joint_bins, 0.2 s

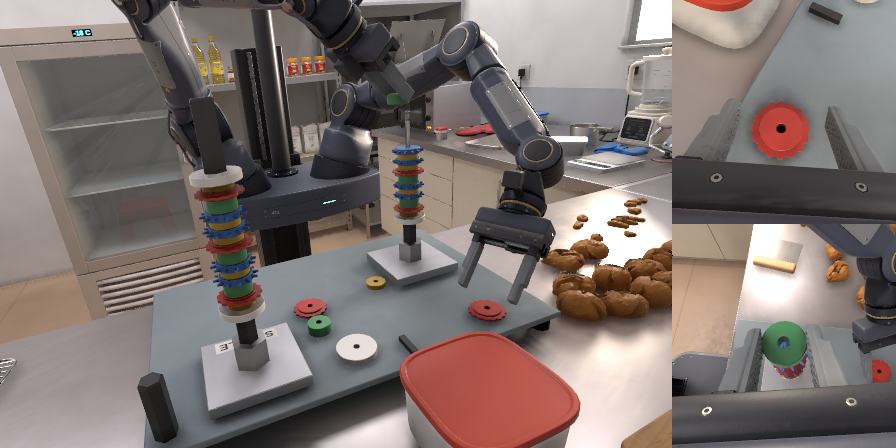R joints -9 37 26 78 10 62 107, 472 95 1162, -12 70 -71, 99 17 0, 34. L joints 16 64 11 64 21 44 83, 666 134 878, 27 -65 -71, -93 -38 0, 69. Torso joints 552. Base. Camera 1092 -259 1213, -88 32 -36, 37 92 -8

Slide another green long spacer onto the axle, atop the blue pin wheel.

122 133 126 127 126 124 130 61 128 128 128 128 128 128 128 159 128 128 128 128
